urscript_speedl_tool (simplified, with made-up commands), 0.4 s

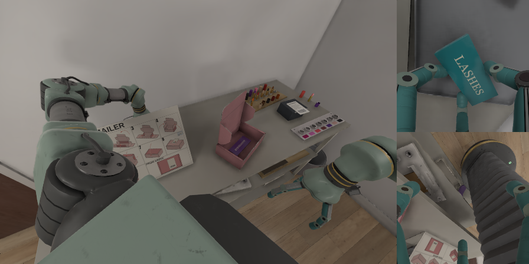R 301 496 166, -24 97 -3, -57 -17 -80, 135, tips 0 -75 146, 66 38 147, -66 37 147. L -295 625 587, -4 100 1, -96 -4 28, 55, tips 0 42 147, 27 -17 145, -28 -18 145. Base. Head 42 47. Camera 670, 0 74 68, 100 0 0

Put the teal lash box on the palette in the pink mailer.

right: speedl(in_tool([0.000, 0.000, 0.000, 0.00, 0.00, 0.00]), a=5)
right: rq_move(13)
right: set_thumb([0.000, 0.000, 0.000])
right: set_index([0.000, 0.000, 0.000])
right: set_middle([0.000, 0.000, 0.000])
left: speedl(in_tool([0.000, 0.001, -0.004, 0.00, 0.00, 0.00]), a=5)
left: rq_move(183)
left: set_thumb([0.000, 0.000, 0.000])
left: set_index([0.003, 0.002, 0.001])
left: set_middle([0.000, 0.000, 0.000])
set_base([0.000, 0.000, 0.000])
set_head([0.00, 0.00])
